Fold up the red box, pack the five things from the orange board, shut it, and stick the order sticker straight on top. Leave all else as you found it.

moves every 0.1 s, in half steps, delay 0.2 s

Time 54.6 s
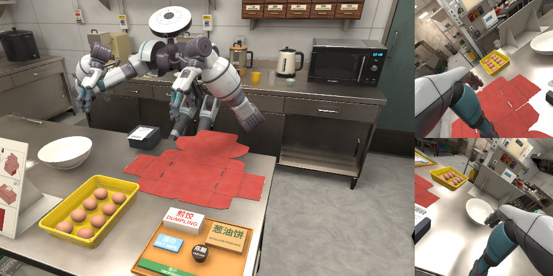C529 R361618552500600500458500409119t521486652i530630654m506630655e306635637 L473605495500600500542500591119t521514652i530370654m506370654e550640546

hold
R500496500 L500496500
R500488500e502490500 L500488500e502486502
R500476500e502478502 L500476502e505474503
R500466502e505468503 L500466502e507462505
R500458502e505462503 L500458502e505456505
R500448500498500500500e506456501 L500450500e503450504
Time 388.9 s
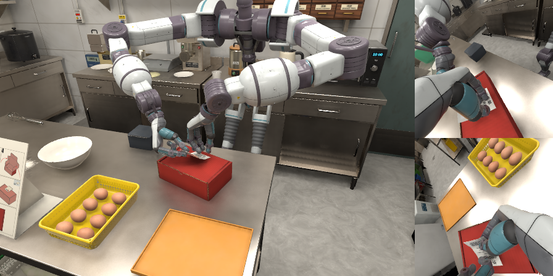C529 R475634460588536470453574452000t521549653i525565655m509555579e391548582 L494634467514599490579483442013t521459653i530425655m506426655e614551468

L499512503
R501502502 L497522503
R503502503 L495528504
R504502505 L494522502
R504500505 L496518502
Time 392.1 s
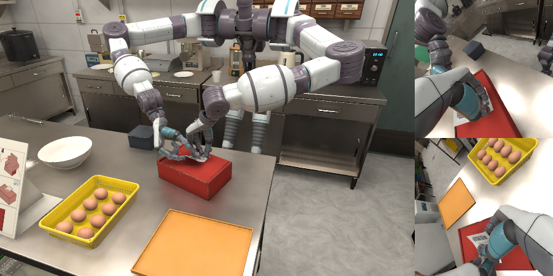C529 R476634462588536470453574452007t521539653i523582654m509552590e390548583 L492640468513599490580483442012t521459653i530426654m506426655e612555469

Ri500496500
Rm500501501
Ri500498500
Li500492502
hold
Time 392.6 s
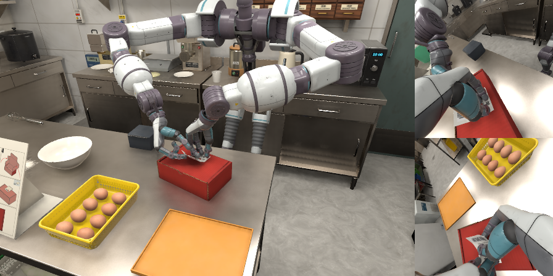C529 R476634462588536470453574452005t521539653i523577655m509554593e390547583 L492640468513599490580483442012t521459653i530426655m506426655e612555469

hold
R493500499t500498501i500502500
R484500498i499503500
R474500500t500496500i499506499
R467498503i499504500
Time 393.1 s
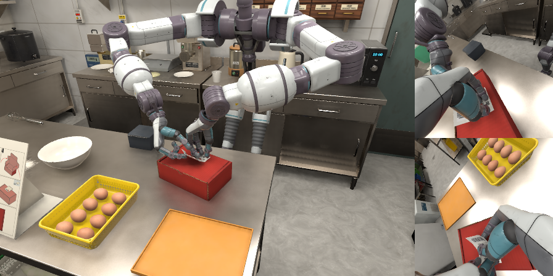C529 R476633462588536470453574452005t521539653i524576655m509554593e390548583 L492640468513599490580483442012t521459653i530426655m506426655e612555469

R465498509
R464496511i500500501
R464494511i500499500
R467496510e492496523
R479498507
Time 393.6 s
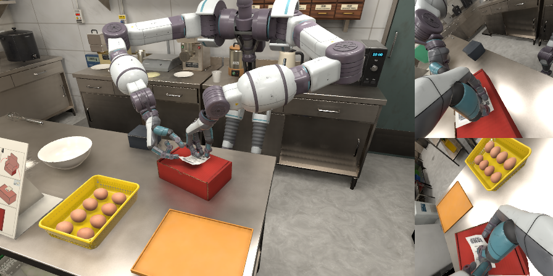C529 R468633463588536470453574452012t521535653i523582655m509554593e388549589 L492640468513599490580483442013t521459653i530426655m506426655e612555469

hold
hold
hold
R476478515t500498500i500502500 L499508498
R453456533 L498508496
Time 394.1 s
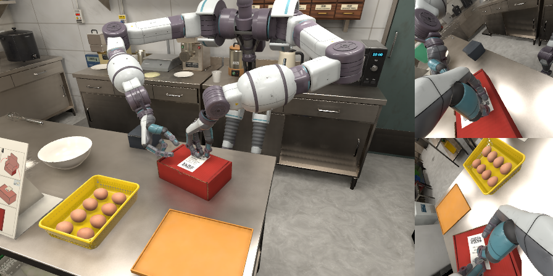C529 R463632465588536470453574452011t521535653i523581655m509554593e387548592 L492640468513599490580483442013t521459653i530425655m506426655e612555469

R440438543t500495500i499505500 L498506494
R445438545t500493500i499508500 L495506493
R449436544t501490500i499510499e484474574 L493508490i500494501
R453436542t501489500i499511499e487474571 L493508490
R455432541t500488500i499511500e490476568 L494508492
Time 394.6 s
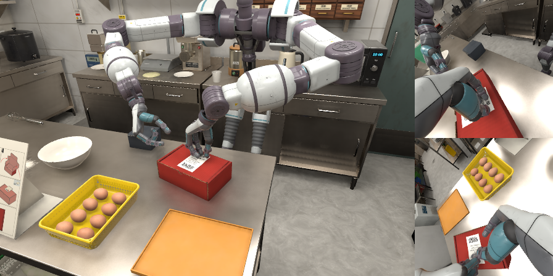C529 R453621473588536469453574452018t521531653i522585655m509554593e383545606 L492639467514599490579483442014t521459653i530424655m506426655e611555469

R458438540t500488500i500511500 L496508495i499497501
R472458525t500488500i500511500 Li499497501
Rt500488500i500511500
Rt500489500i500512500 Li500498501
Rt500489500i500511500
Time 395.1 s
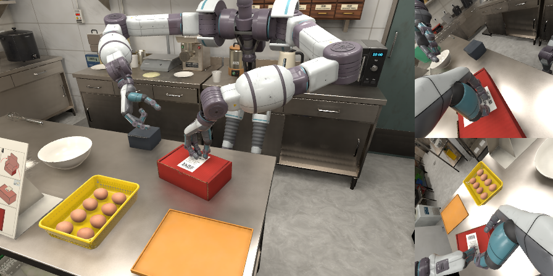C529 R442606483588536469453574452044t521513653i522602654m509554593e381539622 L491640466514599490579483442014t521458653i530423655m506426655e610556469

Rt500489500i500511500
Rt500488500i500507501 Li500498500
Rt500489500i500507500 Li500499500
Rt500491499i500509498 L497508493
L489508481e484496498
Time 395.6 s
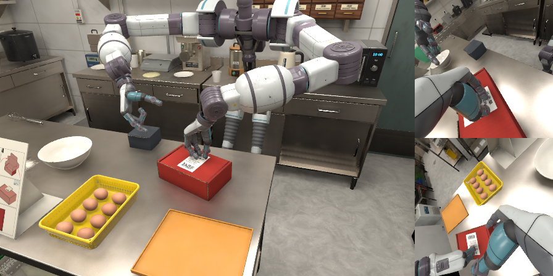C529 R442606483588536470453574452071t521495653i521621655m509554593e381540622 L491640466513599490579483442013t521458653i530424655m506426655e610556469

L481508471i499499501
L476506465i499499501
Rt500499500 L474508465
L474508465i500498500
L474508465i500497500
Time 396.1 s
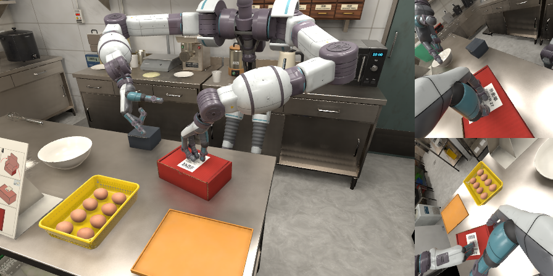C529 R442606483588536470453574452084t521487652i521629653m509554593e381539622 L488640462514599490579483442012t521458653i529426655m506426655e606556468

L474506465
L478506470i500496501e470498500
L486504482
L494504492
Li501497501
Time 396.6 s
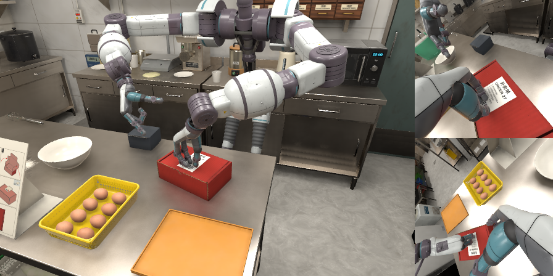C529 R442606483588536470453574452085t521486652i521629653m509554593e381539622 L481640454514599491579483442012t521459653i529427654m506426655e598557468

R500500500
L496504502
L485506515i500496501
L480506528
L493504540i500495502
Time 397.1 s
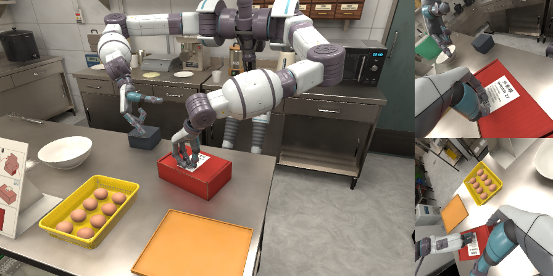C529 R442606483588536470453574452085t521486652i521629653m509554593e381539622 L480640453513599490580483442012t521459653i530427654m506426655e597557468

L513502545i500494502
L526502545e534492498
L532504545e537490499
L534504544i500495502
L535504541
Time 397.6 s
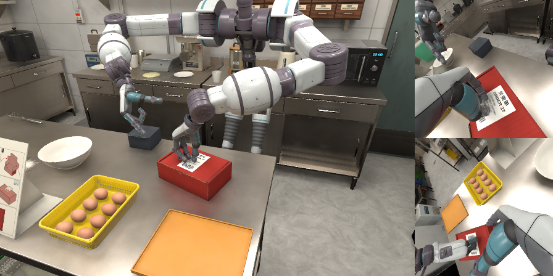C529 R442606483588536470453574452085t521486652i521629653m509554593e381539622 L481640463513599489580483442013t521459653i530426655m506426655e599556468

L540506526
L545506509
L547508488i501497500
L544510475i501499500e532496504
L530510463i501501499
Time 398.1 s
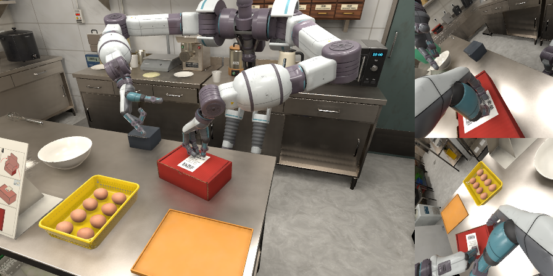C529 R442606483588536470453574452085t521486652i521629653m509554593e381539622 L490639469513599490580483442014t521459653i529422656m506426655e609555469

L513510455i500502499
L491510454i500502499
L476510454i500502500
L469508454i500501500
L469506454e456502495
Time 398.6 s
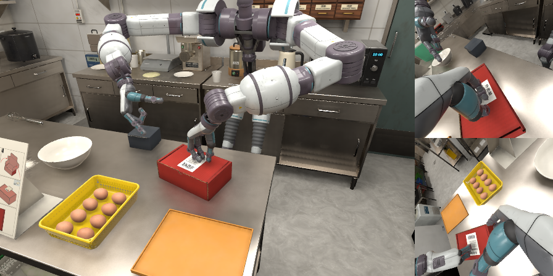C529 R442606483588536470453574452085t521486652i521629653m509554593e381539622 L493640460513599491580484442013t521458653i530425654m506426655e612555469

L469506454e457500497
L472506460i499497501
L483504475
hold
Li500496502
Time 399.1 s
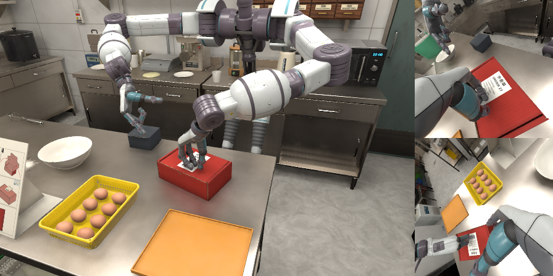C529 R442606483588536470453574452085t521486652i521629653m509554593e381539622 L486640450514599490579483442012t521459653i530427654m506426655e602557468

hold
L501498497t500502500i500493502m500498500
L505476496t500505500i500488501m500494500
L513450494t500509500i500484500m500491500
L530430489t500511500i500488499m500489500e535460496
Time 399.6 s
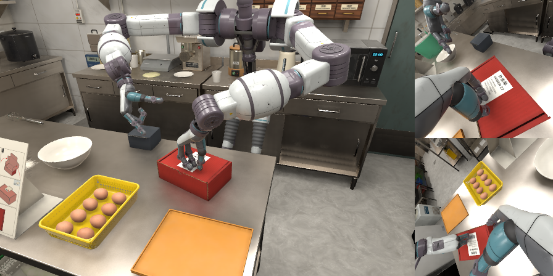C529 R442606483588536470453574452085t521486652i521629653m509554593e381539622 L486640449514599490579483442014t521459653i530425655m506425655e601557468

L550426485t500512500i500492499m500489500e549456498
L563428479t500512500i500493500m500489500e557460501
L568430477t500512500i500492500m500489500e563466505
L577440476t500512500i500490500m500489500e567472508
L584446472t500511500i500490500m500489500e568474510
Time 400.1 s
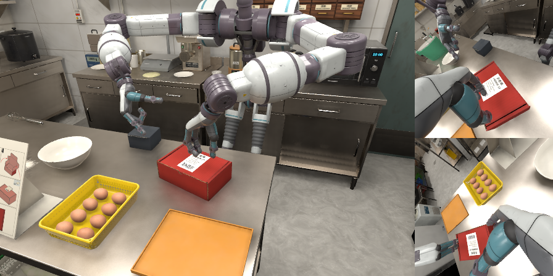C529 R442606483588536470453574452085t521486652i521629653m509554593e381539622 L495624446513599489579483442044t521473654i530409655m506410655e611548468

L587448469t500511500i500489500m500489500e569476514
L578456473t500511500i500489500m500489500e558482514
L547474484t500512500i500489500m500489500
Lt500512500i500489500m500489500
L498504501t500512500i500489500m500488500
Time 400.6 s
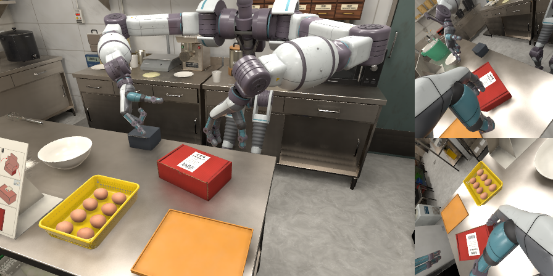C529 R442606483588536470453574452085t521486652i521629653m509554593e381539622 L517609438513599489580483442081t521492654i530391655m505391655e628542471

Lt500511500m500488500
Lt500510499i500489499m500489500
Lt501508499i500491499m500491500
hold
L502500499
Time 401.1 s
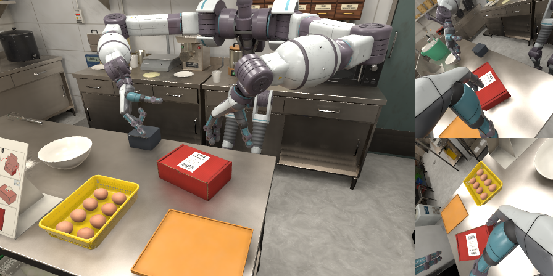C529 R442606483588536470453574452085t521486652i521629653m509554593e381539622 L517609438514599490579483442117t521511653i530373654m505373655e629541471

hold
hold
hold
hold
hold
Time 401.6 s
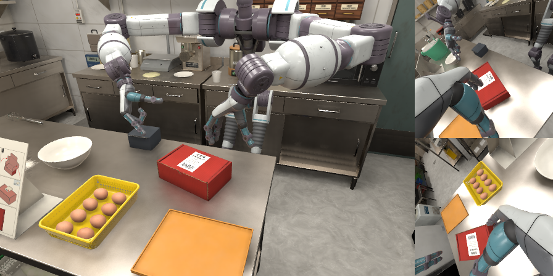C529 R442606483588536470453574452085t521486652i521629653m509554593e381539622 L517609438514599490579483442119t522514651i530370653m505370655e630541471

hold
hold
hold
hold
hold
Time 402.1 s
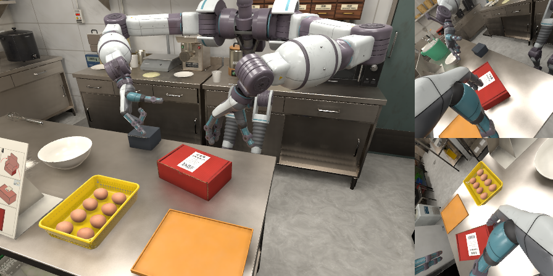C529 R442606483588536470453574452085t521486652i521629653m509554593e381539622 L517609438514599490579483442119t522514651i530370653m505370655e630541471

done
